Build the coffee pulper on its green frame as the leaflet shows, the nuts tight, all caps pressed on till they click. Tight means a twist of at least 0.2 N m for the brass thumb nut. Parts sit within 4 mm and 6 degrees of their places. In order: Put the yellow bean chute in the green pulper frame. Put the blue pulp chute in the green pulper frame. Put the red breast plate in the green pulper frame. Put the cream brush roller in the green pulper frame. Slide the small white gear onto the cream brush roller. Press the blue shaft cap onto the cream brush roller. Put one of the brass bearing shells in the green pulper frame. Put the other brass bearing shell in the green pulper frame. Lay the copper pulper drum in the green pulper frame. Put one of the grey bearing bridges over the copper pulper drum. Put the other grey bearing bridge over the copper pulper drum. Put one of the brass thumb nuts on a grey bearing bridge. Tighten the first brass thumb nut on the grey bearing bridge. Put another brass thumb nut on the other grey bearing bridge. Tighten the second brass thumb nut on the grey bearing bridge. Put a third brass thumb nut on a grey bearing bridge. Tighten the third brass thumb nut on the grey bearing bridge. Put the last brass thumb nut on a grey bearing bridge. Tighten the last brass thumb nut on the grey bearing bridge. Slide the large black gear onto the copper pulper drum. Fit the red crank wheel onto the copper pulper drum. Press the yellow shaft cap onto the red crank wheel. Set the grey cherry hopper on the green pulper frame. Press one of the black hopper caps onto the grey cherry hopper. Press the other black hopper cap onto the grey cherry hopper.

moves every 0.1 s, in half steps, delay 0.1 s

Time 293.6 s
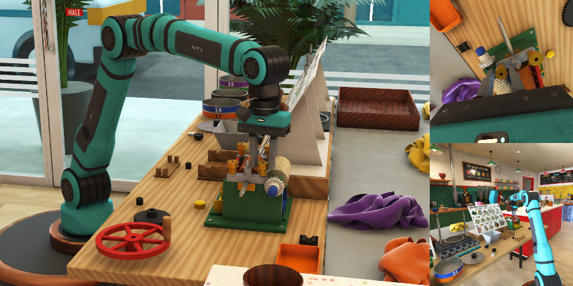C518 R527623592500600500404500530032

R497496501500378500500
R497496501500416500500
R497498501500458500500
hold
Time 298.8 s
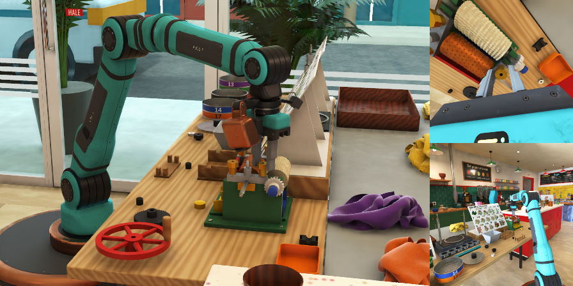C518 R528624592500600500576500435032

R499496502500368500500
R497496501500368500500
R497496503500370500500
R497496503500370500500
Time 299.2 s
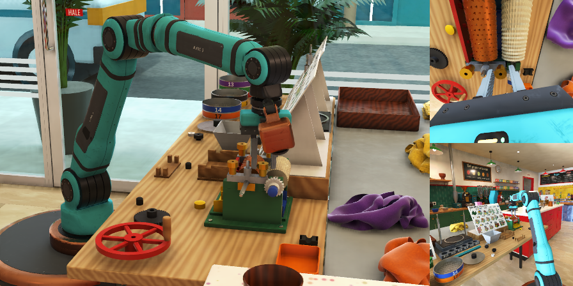C518 R528624592499600500599501513032

R497496501501370498500
R497496501501368498500
R497496501500368500500
R499496504500370500500
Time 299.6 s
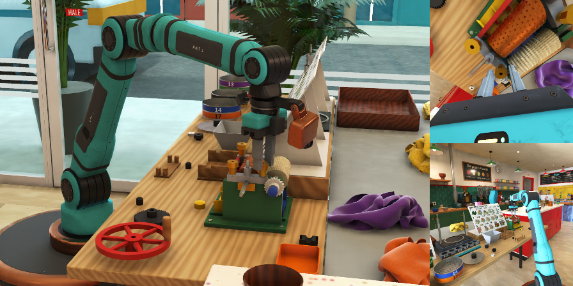C518 R528623592500600500557500582032

R499498502500370500500
R499498502500370500500
R497498501500368500500
R499496504499368502500
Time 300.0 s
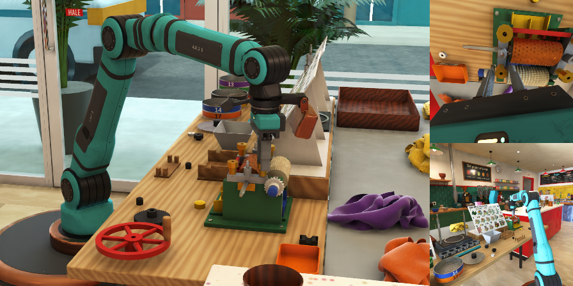C518 R528624592500600499478501597032

R497496501501368503500
R499496502501370503500
R497496501502370501500
R499496502500370500500
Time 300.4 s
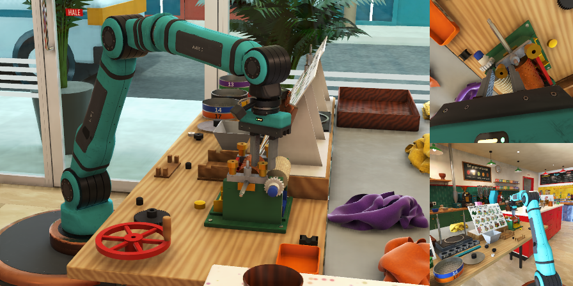C518 R528624592500600499413500549032

R497496501500368500500
R499498502499376502500
R499496502499416502500
R499496504500460500500
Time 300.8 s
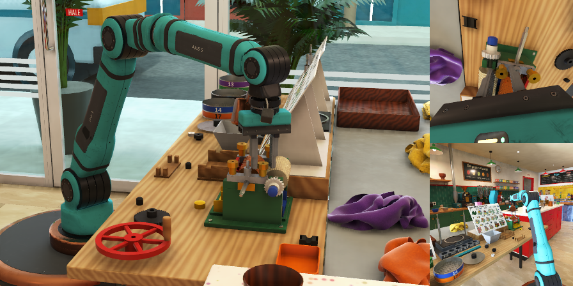C518 R528624592500600500405500469032

hold
hold
hold
R499496502500546500468
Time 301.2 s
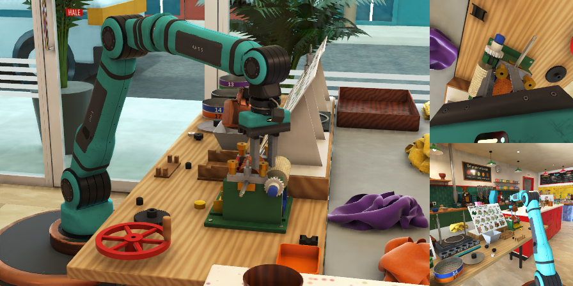C518 R528623592500600500412500453032

R499496502500592500500
R499496502500626500500
R499496502500632500500
R499496502498632499500
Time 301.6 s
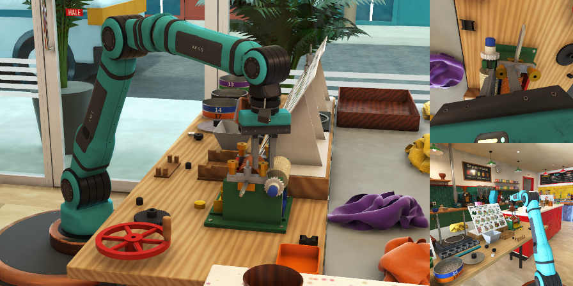C518 R527623592500600500400500496024

R499496502498632499500
R499498502498632499500
R501498503499632497500
R501496503499632497500
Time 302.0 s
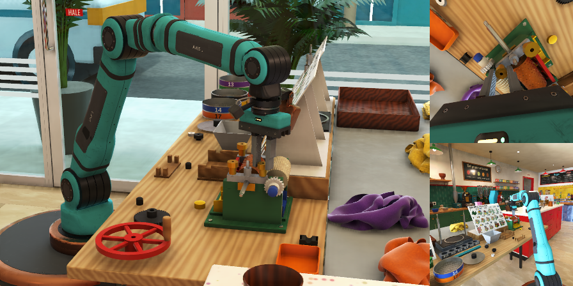C518 R527623592499600500430500571024

R501496503499632497500
R501496503499632497500
R501496503499632497500
R501498503497632497500
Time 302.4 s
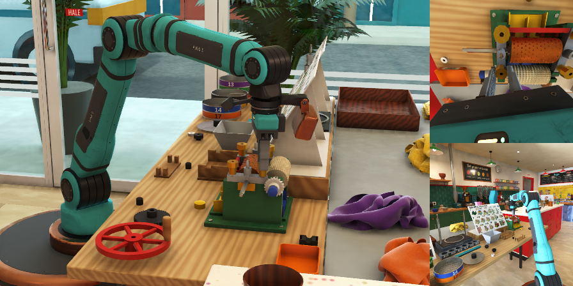C518 R527623592499600500506500600024

R501498503496632499500
R499496502498632499500
R499496502498632499500
R499496502498632499500
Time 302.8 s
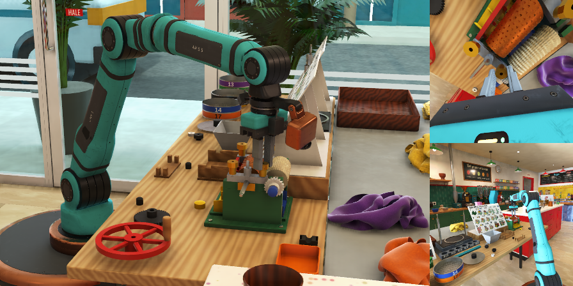C518 R527624592500600500578500563024

R501496503498632499500
R501496503498632499500
R501496503498632499500
R499496502498632499500
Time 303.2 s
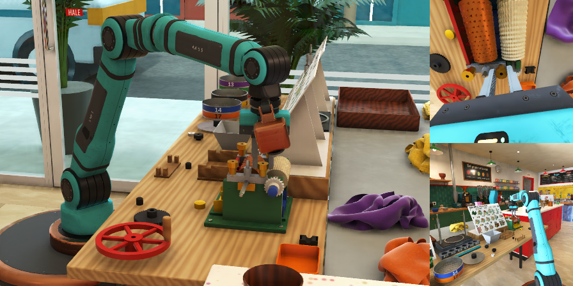C518 R527624592500600500599500485024

R499496502500632500500
R499496502500632500500
R499496502501632498500
R499496502499632497500
